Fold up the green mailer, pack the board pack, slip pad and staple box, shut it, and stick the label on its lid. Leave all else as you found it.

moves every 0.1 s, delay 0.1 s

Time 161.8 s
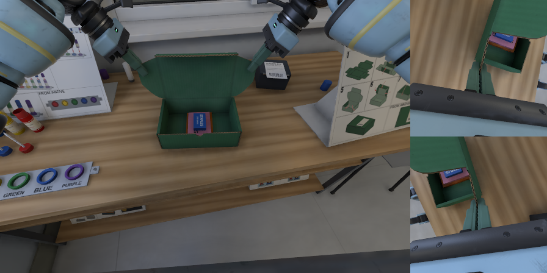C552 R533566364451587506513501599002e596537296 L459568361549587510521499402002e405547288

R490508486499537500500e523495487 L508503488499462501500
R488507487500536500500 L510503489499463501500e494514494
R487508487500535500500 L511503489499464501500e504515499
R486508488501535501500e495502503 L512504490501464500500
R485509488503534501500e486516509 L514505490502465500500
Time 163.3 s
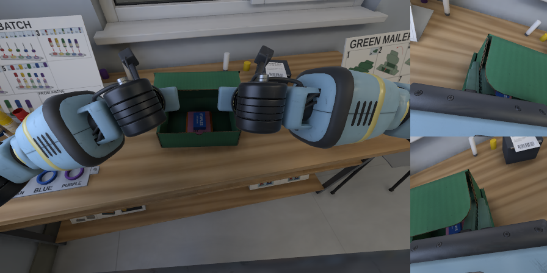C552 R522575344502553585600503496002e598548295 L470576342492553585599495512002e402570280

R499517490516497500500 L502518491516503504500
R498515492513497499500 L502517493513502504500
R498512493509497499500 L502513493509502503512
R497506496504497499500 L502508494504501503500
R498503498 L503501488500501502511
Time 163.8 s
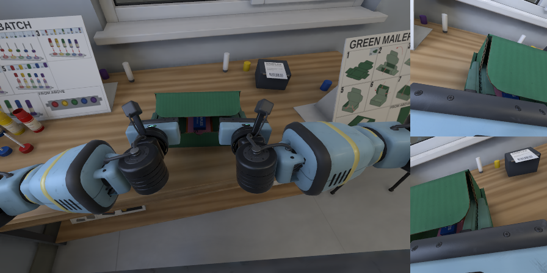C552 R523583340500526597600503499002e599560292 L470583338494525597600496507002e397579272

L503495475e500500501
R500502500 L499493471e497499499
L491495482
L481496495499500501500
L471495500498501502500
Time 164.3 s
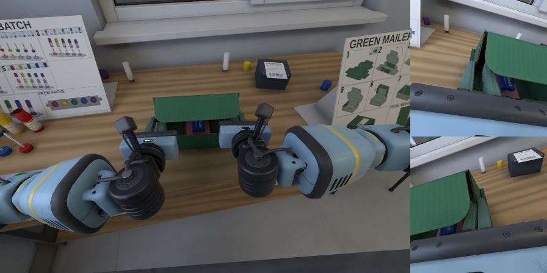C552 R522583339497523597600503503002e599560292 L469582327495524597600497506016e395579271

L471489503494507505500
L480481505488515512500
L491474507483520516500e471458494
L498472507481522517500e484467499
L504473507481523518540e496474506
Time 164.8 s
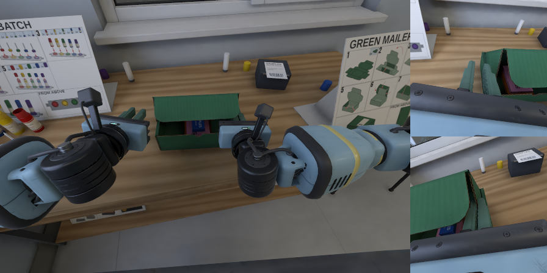C552 R522583339497523597600503502002e599560292 L459574329508539592598513486016e379565265

L513475506481525518540e506471516
L522479505480525518540
L530487503480525519540
L535495501480525519528
L536499501480525519500
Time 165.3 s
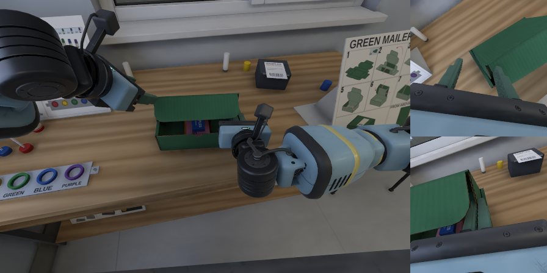C552 R522583339497523597600503502002e599560292 L467562332524573565573531439066e385549275

L535499500481524519500
L534499500481524519500
L534499500481524519500
L533503500481525519500e559469517
L527507501483522517500e553468510
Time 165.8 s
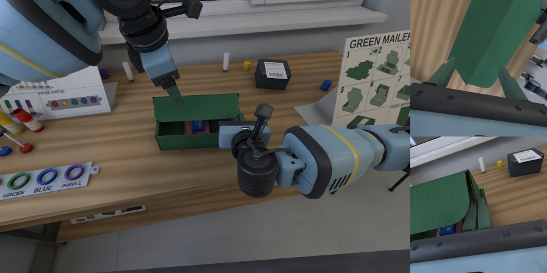C552 R522583339497523597600503502002e599560292 L485561332513596524527520406080e412536290

L514511502491512510500e531480504
L504514501497504503500e508497501
L499509501e498502500
Le498503500
hold
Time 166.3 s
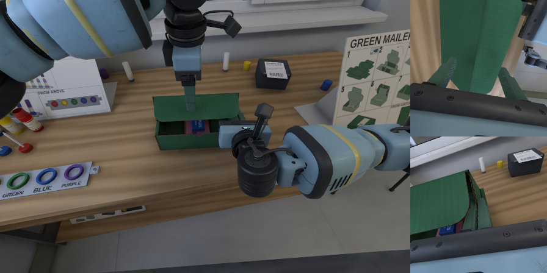C552 R522583339497523597600503502002e600560292 L493566332500600507504507400080e426528293

hold
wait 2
L500501501
L499501501
hold
hold
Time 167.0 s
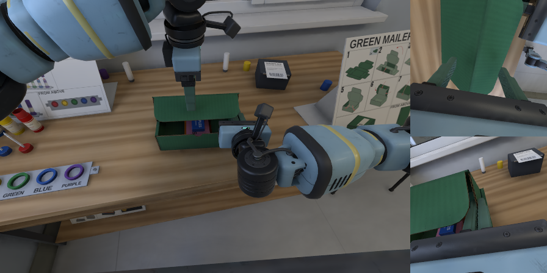C552 R522583339497523597600503503002e599560292 L492567333500600507504507400080e426528293

hold
L498511497501498500492
R501502501499501500512 L495521495502497500486
R501501499 L495519498
R501499494499501500511 L498509503
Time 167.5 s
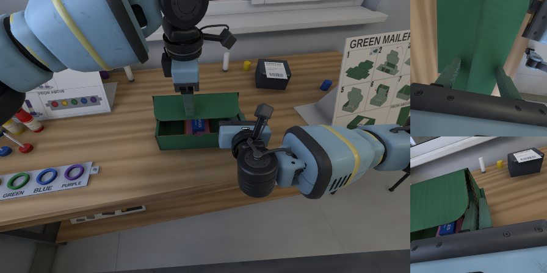C552 R522583339497524597600503502012e599560292 L491572331500600509506509401066e423531293

R501494481e497500501 L500506504
R502493471498500499484e499498501 L500506504
R506498478491496498500e512490497
R511504493484491496500
R512509502480489495500 L500502501
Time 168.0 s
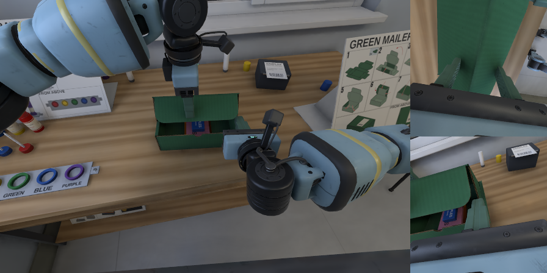C552 R523582330495530595600502504000e601558291 L491574333500600509507509401066e423533293

R509512505479488496500
R503514507479488496500
R500514508481489496500
R499513505488493498500
R500513501e503499498 L500502501500500501503
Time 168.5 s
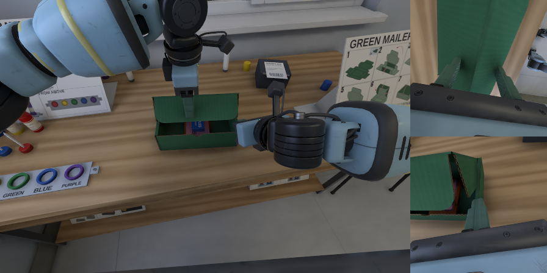C552 R526588332481562576597499525000e613550285 L491574333500600509506509401066e423533293

R501513500 L500507503502500501500
R500512500 L499512506504500500500
L499516508504500500500
R501512500 L499516508504500500495
L500516505505500501500
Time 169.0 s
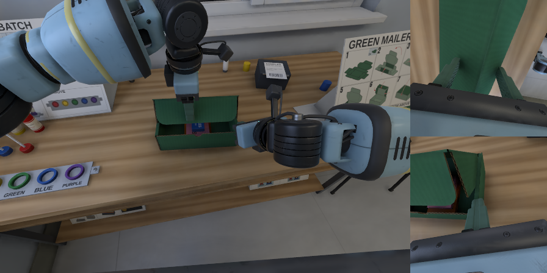C552 R526591333478564574596501527000e614550285 L491579335499599514506514401068e423535293

L500517502506500501500e494505499
L500517500507500501500e494504499
L500517499507499500500e494505499
L500517498506499500500
L500516496505500501503
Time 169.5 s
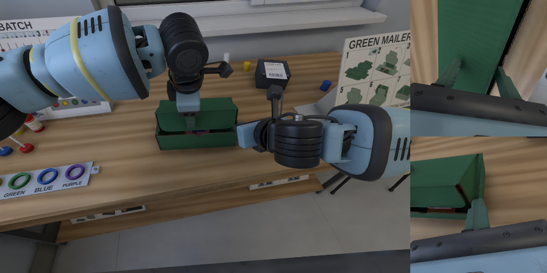C552 R526591333478563574596501527000e614551285 L491585335499597526507526404065e420537293

L500511498503500501500
L500506500501500500497
hold
hold
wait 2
L500506499499500500514
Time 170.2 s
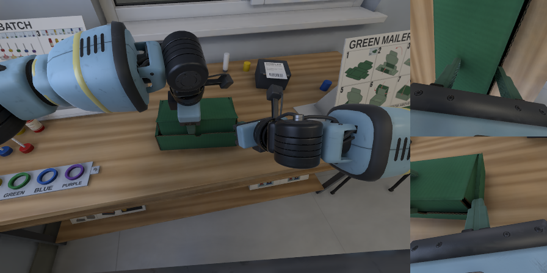C552 R526591333478563574596501527000e614550285 L491589334498595532507532405066e418539292

L500511497499500500522
L500513496
L500516495498500500511
L500520494
L500524494
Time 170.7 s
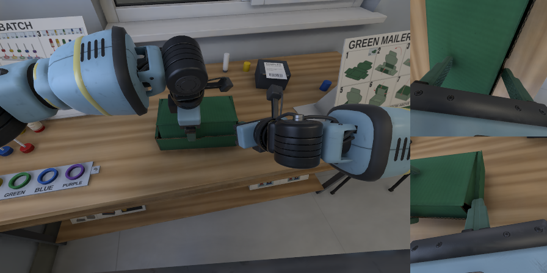C552 R526591333478563574596501528000e614551285 L491591332498595531507531405095e418540293

L500514499
L500510500500500500500
L500510500
L500509500
L500508500
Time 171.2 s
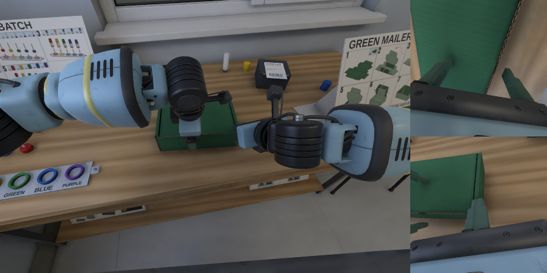C552 R526591332478563574596501528000e615550285 L491597331498595532506532405096e418544292

hold
hold
R502505499 L500497499
R503497497 L500485498
R508486497 L498468500e498480500
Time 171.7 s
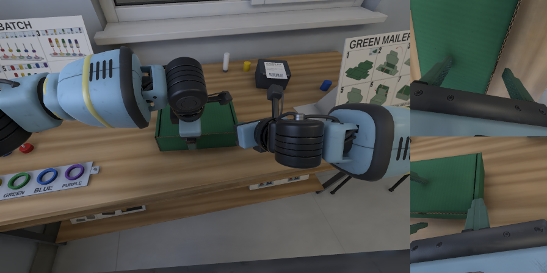C552 R527591332478564574596501528000e615550284 L491596330498595532506532405095e418543292

R515477499 L494458503498500499460
R521480506499501500500 L486463514496501492460
R526489515499503502500e519491483 L480477526492502484460
R529495521499511510500e519498481 L480488537491502481460
R530497521499519517500e516503483 L486494542491502480460
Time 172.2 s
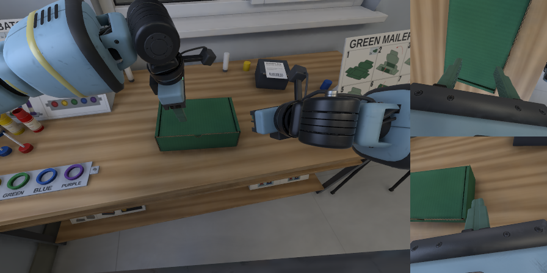C552 R537582335480565573597504524000e622545279 L485580338513596524509522403054e411537290

R531499521499523521500 L492497544491503480460
R530498521499524521536 L495499543492502481468
R530498521498524521500 L497499536494502485500
R530498521498524521500 L497500526495501489500
R531499521499524521500 L499500513
